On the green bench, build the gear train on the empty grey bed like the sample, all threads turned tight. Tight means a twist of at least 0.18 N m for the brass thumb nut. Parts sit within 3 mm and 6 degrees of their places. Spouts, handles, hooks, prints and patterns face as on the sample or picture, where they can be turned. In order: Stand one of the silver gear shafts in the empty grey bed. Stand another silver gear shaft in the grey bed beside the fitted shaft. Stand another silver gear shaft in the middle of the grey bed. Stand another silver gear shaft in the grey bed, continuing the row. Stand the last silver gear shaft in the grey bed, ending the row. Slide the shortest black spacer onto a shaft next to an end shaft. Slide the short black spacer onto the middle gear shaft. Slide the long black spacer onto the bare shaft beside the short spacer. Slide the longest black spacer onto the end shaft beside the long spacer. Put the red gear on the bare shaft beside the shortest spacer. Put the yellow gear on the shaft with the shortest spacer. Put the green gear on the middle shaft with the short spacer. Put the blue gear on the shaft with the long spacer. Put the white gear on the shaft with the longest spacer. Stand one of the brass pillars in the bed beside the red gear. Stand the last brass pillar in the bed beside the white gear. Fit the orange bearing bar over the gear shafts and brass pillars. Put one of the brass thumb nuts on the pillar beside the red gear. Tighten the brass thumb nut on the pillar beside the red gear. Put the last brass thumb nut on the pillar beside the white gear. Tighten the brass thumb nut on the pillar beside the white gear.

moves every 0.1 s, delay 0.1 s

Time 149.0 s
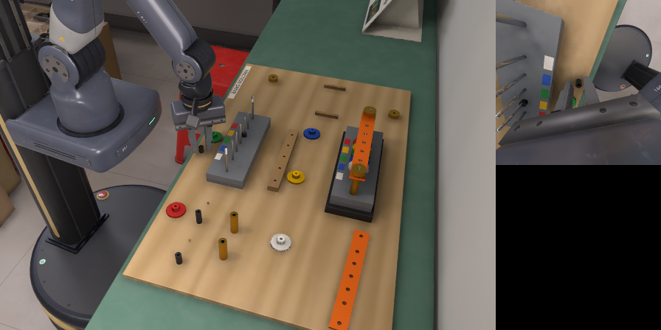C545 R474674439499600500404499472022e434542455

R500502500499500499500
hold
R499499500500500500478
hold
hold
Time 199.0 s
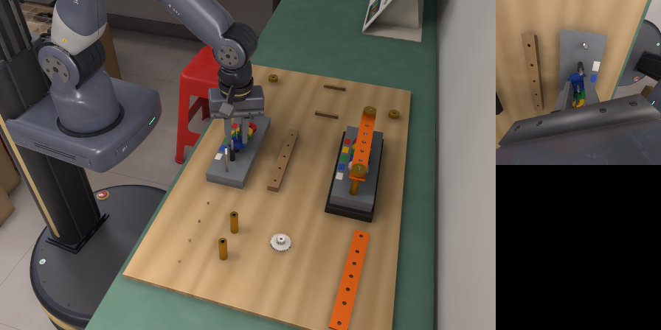C545 R495661432499600499401499489023e438544454

R500485497
R502473493500500500504
R506474482
R511483469
R515497457
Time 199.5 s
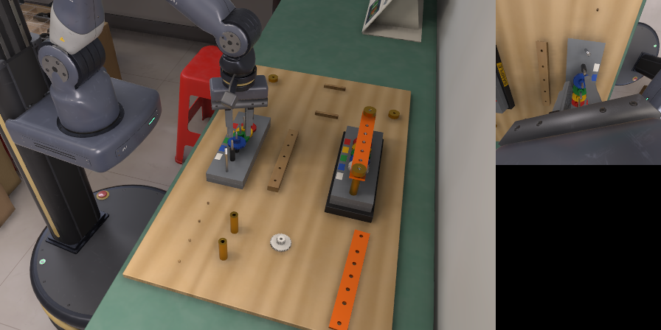C545 R498651424499600499401499489027e435543453

R518508451
R519515449
R519517450500500499500
R518517450
R518518449
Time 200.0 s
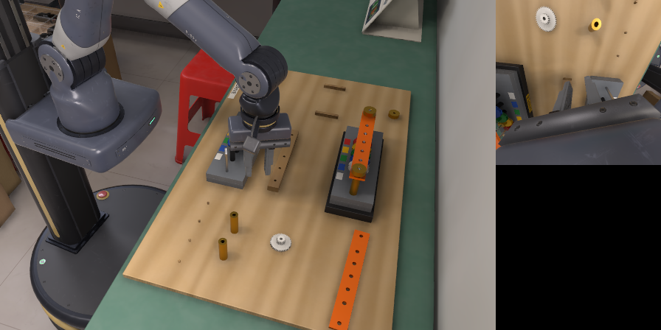C545 R508659397499600500401499489027e449554437

R518519450
R518519452
R515516460
R511513471
R505507485
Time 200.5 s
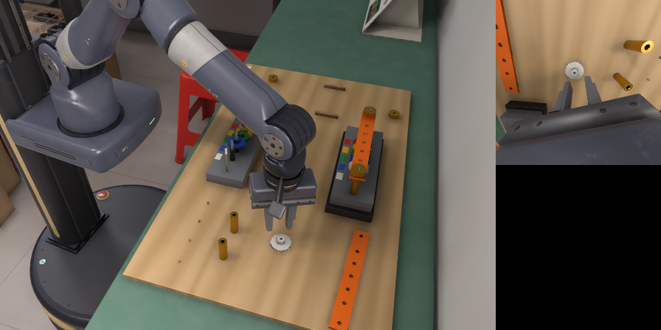C545 R516668374499600500401499489027e458570422

R501502495
hold
hold
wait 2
R499499502
hold
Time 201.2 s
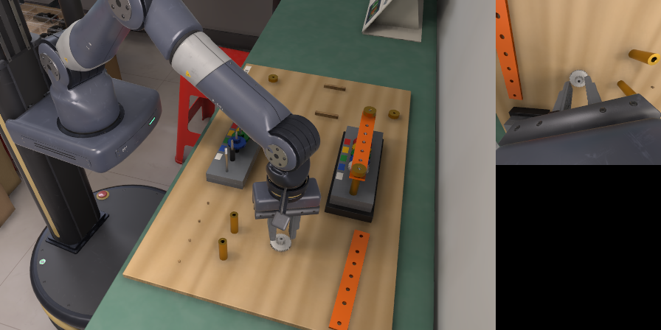C545 R517669373499600500401499489027e459571421

hold
hold
R499505500
R499510501
R498512501
R499509501
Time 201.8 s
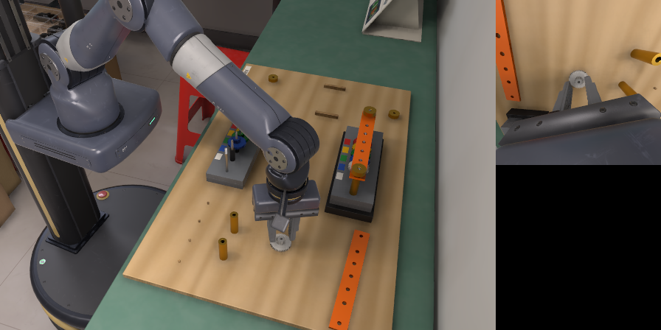C545 R517673373499600500401499489027e460573421

R499504500
hold
R499499500500500500473
hold
hold
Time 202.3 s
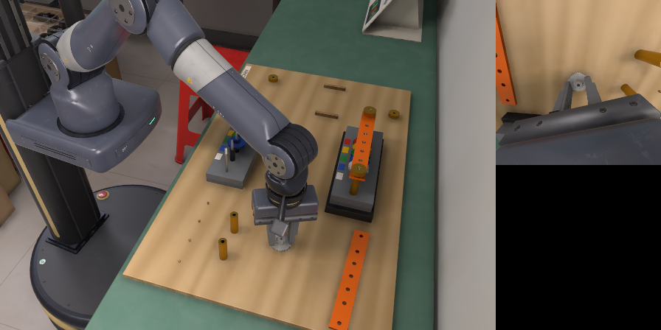C545 R517674373499600500401499489021e460573420

hold
hold
hold
R499485501
R497472504
R491467517
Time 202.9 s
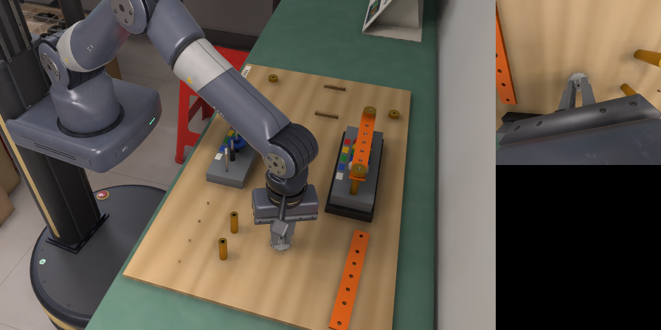C545 R516670373499600500401499489014e458570422

R485470531
R481472541
R479474546
R478475547
R477476547
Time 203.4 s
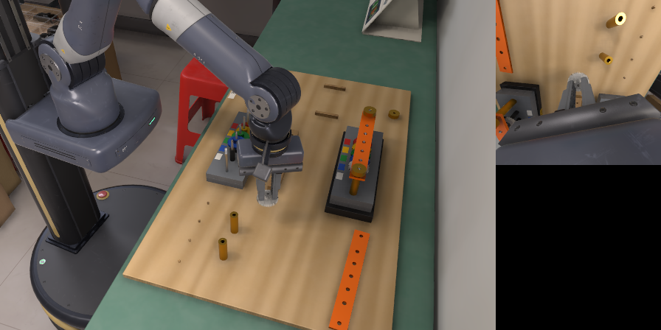C545 R508655392500600499401500489014e446552437

R477477547
R477479548
R477486547
R478495545
R484508533
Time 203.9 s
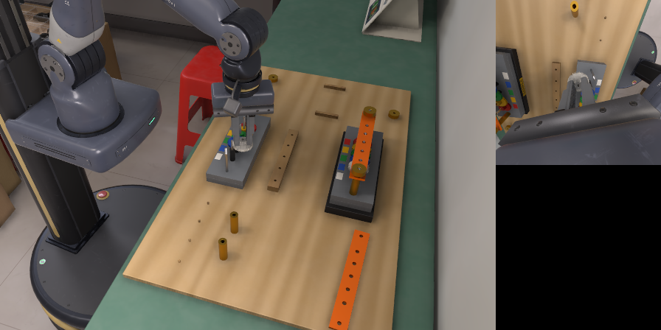C545 R495645420500600499401500489014e431541453

R491517519
R496513508
hold
R500500499
R500500499
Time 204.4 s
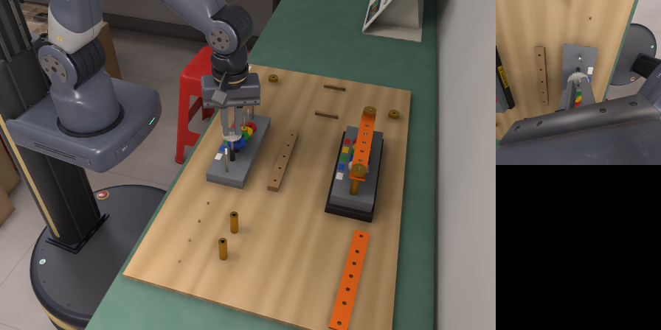C545 R492650426499600500401499489014e431541454

hold
hold
hold
R500500499
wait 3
R499504500
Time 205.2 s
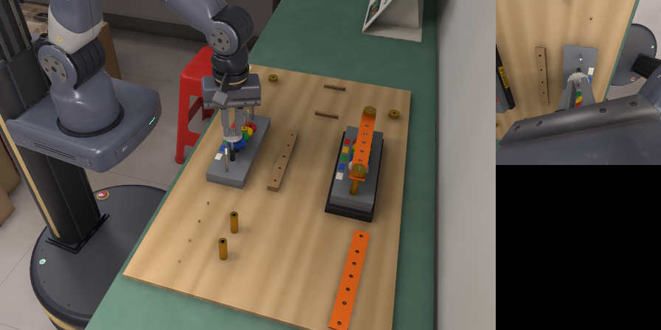C545 R493650425499600500401499489014e431541454

R498509500
R499512500
R499513500
R499515500
R500516500
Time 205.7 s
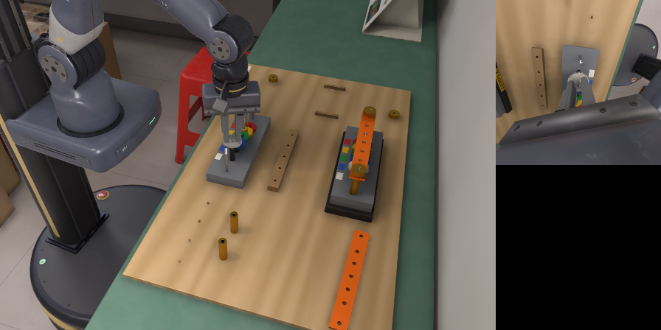C545 R492656425499600500401499489014e434543453

R500510500
hold
hold
R499500500500500500510
R499500500500500500509
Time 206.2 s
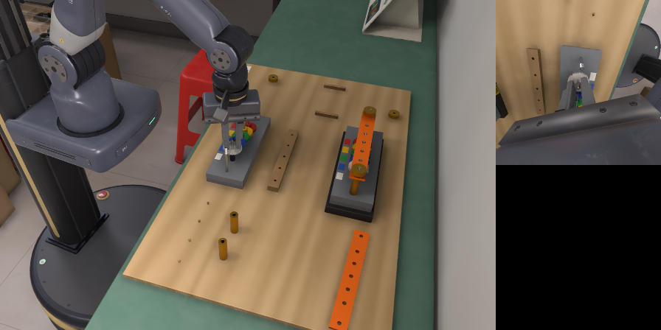C545 R493659425500600500401499489014e436543452

hold
hold
R500493498500500500504
R500481496
R499474488
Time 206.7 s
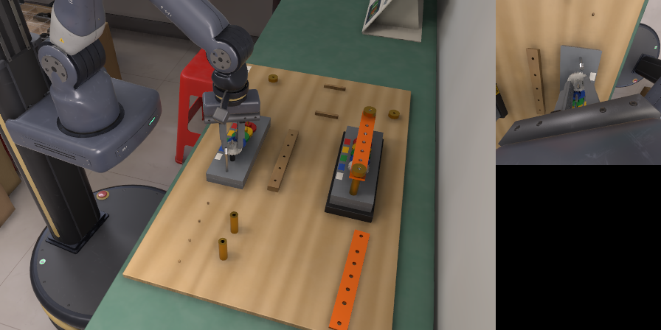C545 R493657425499600500401499489027e434543453

R500474477
R501483466
R501496457
R502508452
R502514452
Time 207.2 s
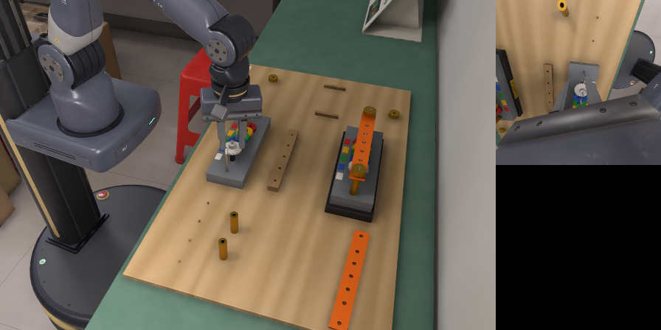C545 R493649408499600500401499489027e435545446

R501516452
R501517454
R501516459
R501514468
R501509480
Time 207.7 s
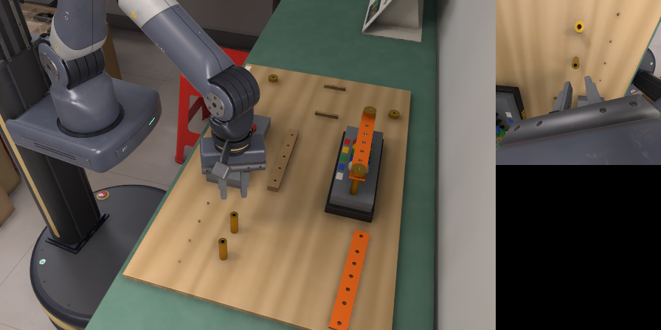C545 R494658384499600500401499489027e442553431

R500504492
hold
R499499501
hold
hold
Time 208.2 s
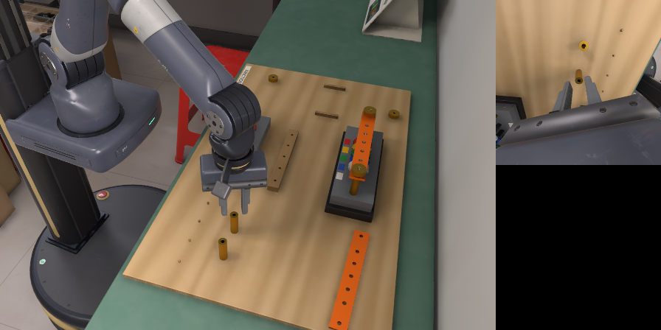C545 R494660381499600500401499489027e443554429

R499508501
R499517501
R499518500
R499513500
R499506500
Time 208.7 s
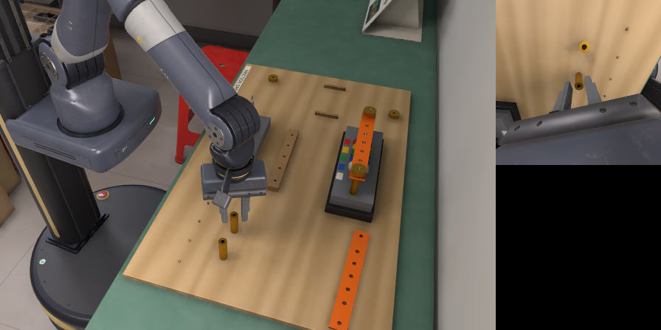C545 R494667381499600500401499489027e445557427

hold
hold
R499499500499500500473
hold
hold
R499500501
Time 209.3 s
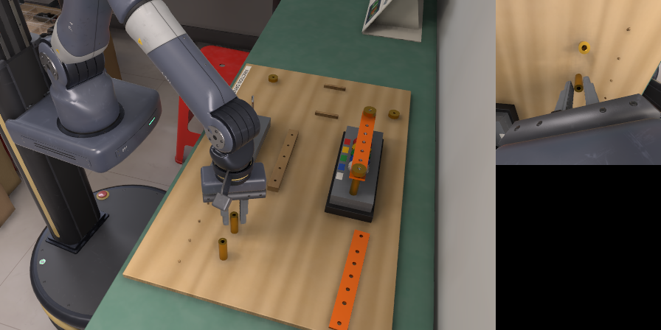C545 R494667381499600499401499489015e445557427

hold
hold
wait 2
R499487500
R500475502
R501470510
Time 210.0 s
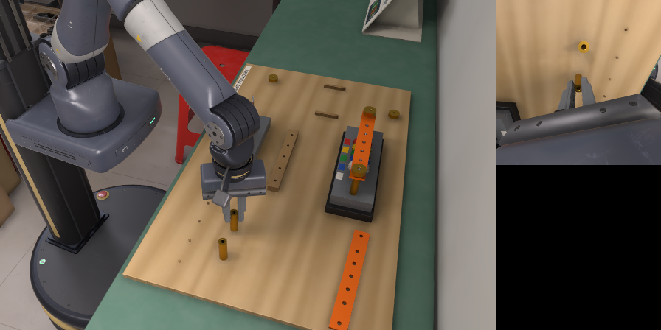C545 R494662381499600499401499489014e444555429

R502472521500499500500
R503474535500498500500
R504477545501497500500
R505480548501497500500
R505481549500497500500
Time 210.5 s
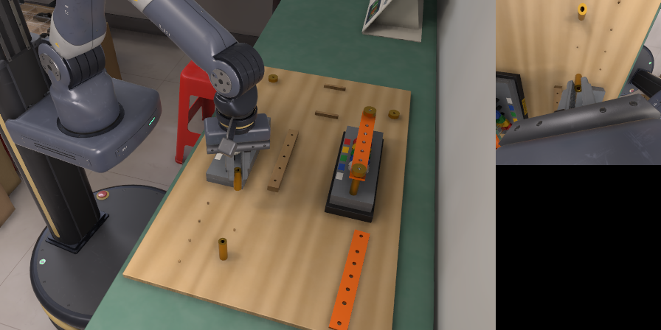C545 R497649400499600499401499486014e438546443

R505481549500497500500
R505482549501497500500
R505483550501497500500
R505485550501497500500
R505486550501497500500
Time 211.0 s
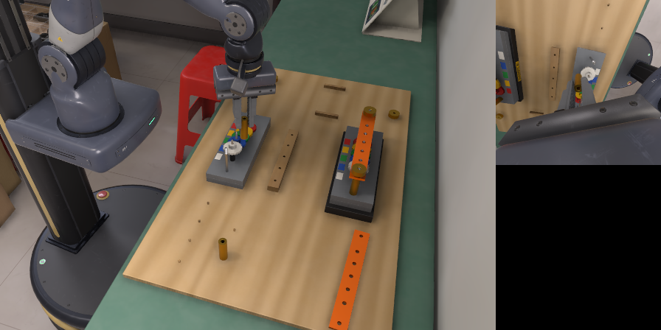C545 R500640427499600499402499480014e431541456

R505488551501496500500
R505490550500496500500
R506494550500497500500
R505497548501497500500
R504501540
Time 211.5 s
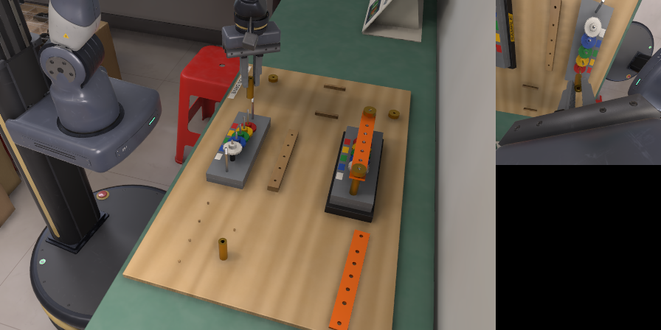C545 R503636457499600499404499473014e428540464

R503509525501499500500
R501516511
R500512502
hold
hold
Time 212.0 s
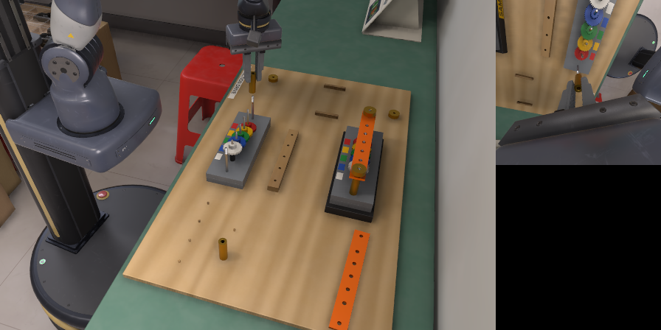C545 R504641462499600499404499473014e431540466

hold
R500503499
R501507499
R500509499
R499510499
R499516499
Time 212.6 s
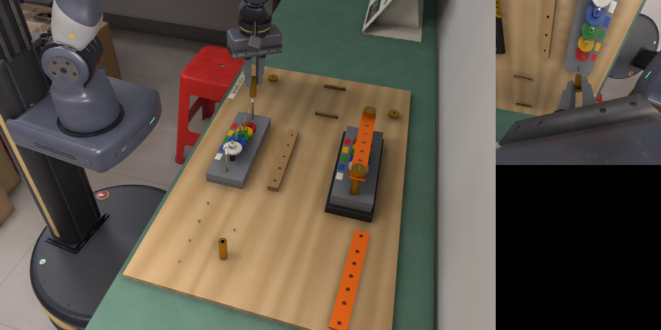C545 R505644461499600499404499473014e433541466

R499524499
R500528500
R500529500
R499523500
R500516499500500499500
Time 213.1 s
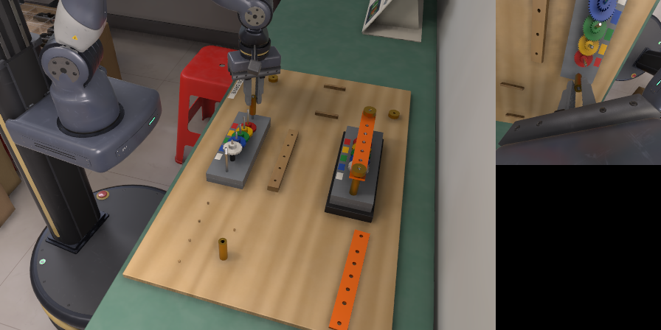C545 R504659461499600499404499473014e441544465

R500508499
hold
hold
R500500500500500500510
R500500500500500500509
R499500500
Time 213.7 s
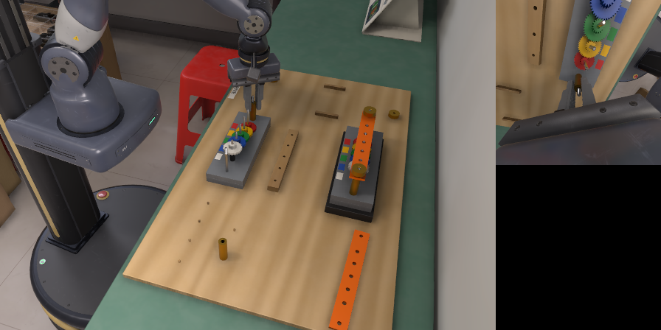C545 R505661461500600499404499473022e442545465

hold
R499491499500500500504
R499477498
R498470491500501500500
R496473479500502500500
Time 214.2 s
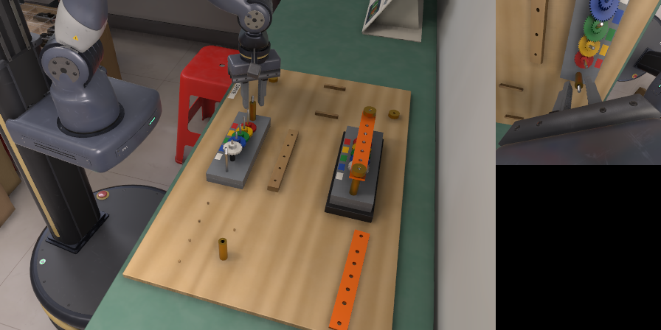C545 R505655461500600499404499473027e437543465

R494481465500503500500
R492491454500505500500
R491496447500506500500
R491498445500505500500
R492499444499505500500
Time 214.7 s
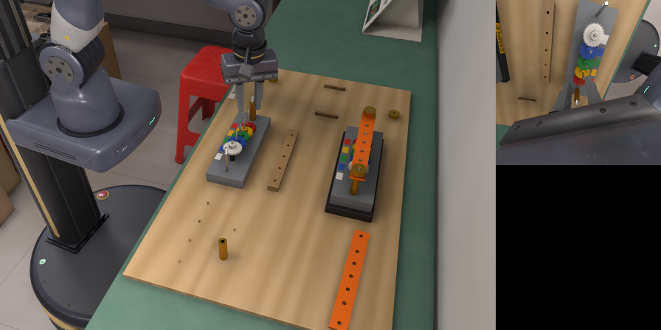C545 R501648438500600500402500481027e433542457

R492500444499506500500
R491502445500506500500
R491505445500506500500
R492508446499505500500
R492510446499505500500
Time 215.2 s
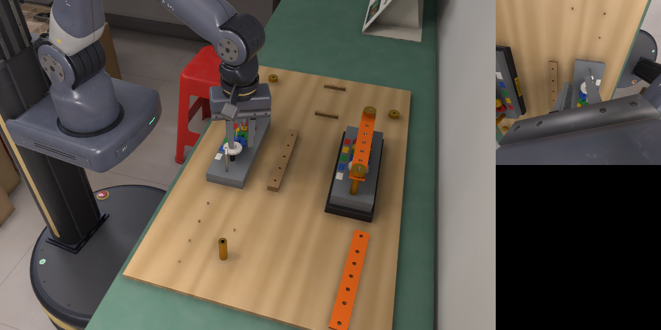C545 R496649409500600500400500491027e437545445

R491512446499506500500
R491513447499506500500
R492513446499505500500
R492512447499505500500
R493512452500505500500
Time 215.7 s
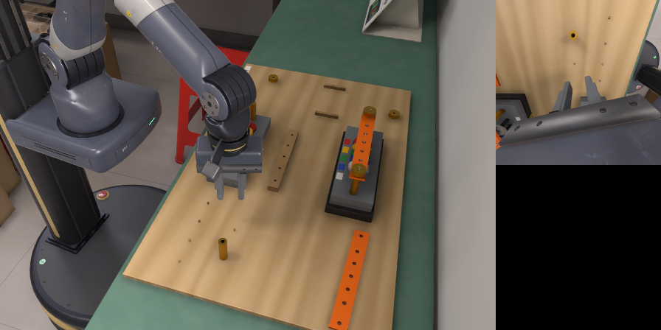C545 R492656379499600500400499501027e441554428

R494511462500504500500
R496508475499503500500
R498502490
hold
hold
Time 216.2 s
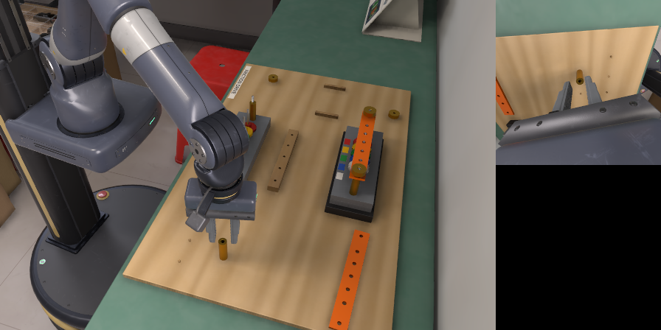C545 R490660365499600500400499507027e442559421

hold
hold
hold
R499499501
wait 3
R498509502
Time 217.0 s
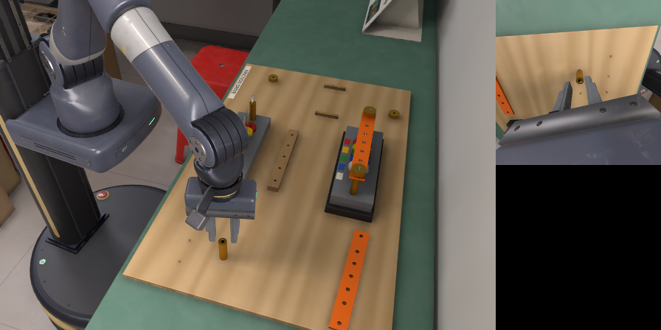C545 R490660365499600499400499507027e442559421

R497517502
R498517502
R499512500
R499507501
hold
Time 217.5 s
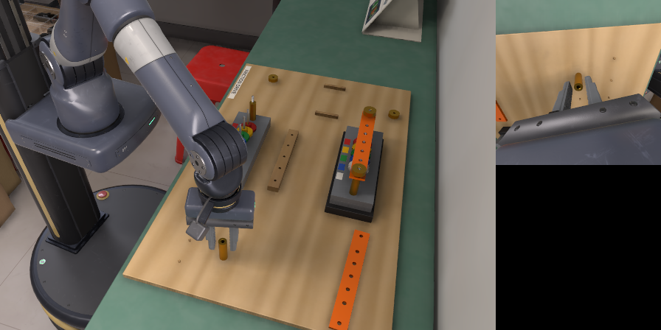C545 R489667365499600499400499507027e444561419

hold
R500499500500500500473
hold
hold
hold
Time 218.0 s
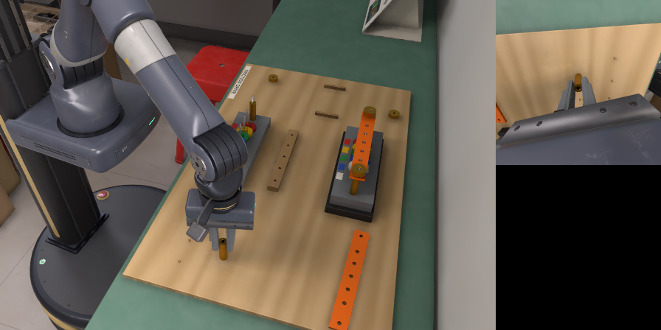C545 R489667365499600499400499507015e444561419

hold
hold
R499486501
R499472503
R499466513
R500467526
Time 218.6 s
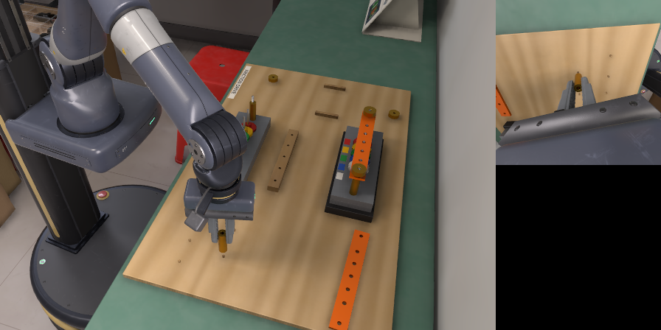C545 R489656369499600499400499507015e441557424

R500470539
R500474547
R499476550
R499476551
R500477552
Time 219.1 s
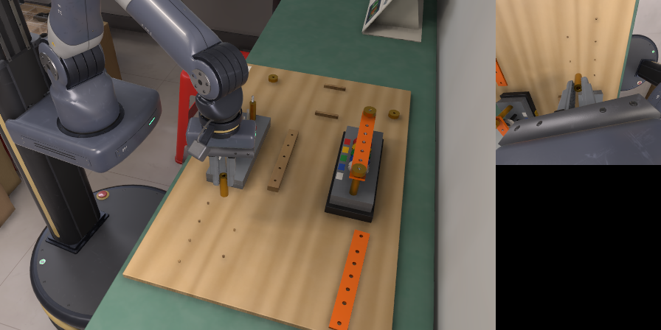C545 R490643395499600499400499507015e433545441

R500479552
R500483549
R500489542
R500502527
R499513512
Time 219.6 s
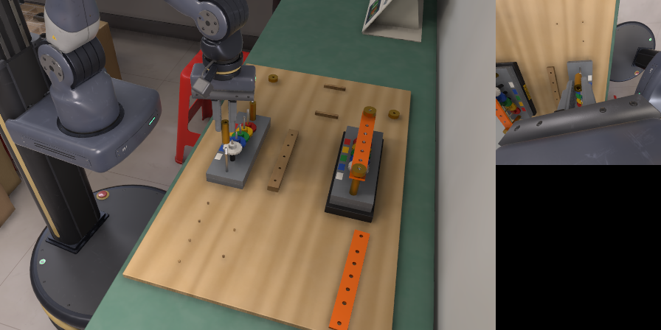C545 R490637415499600499400499507015e426540454

R499512503
R500504500
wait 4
R499500499
hold
hold
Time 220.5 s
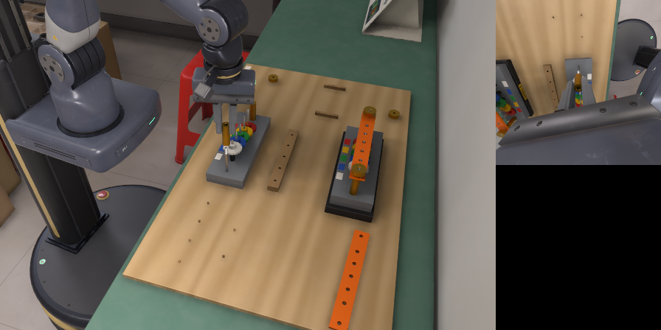C545 R490641416499600499400499507015e427540453

hold
R499503500
R499507500
R499509500
R499510500
R499517500
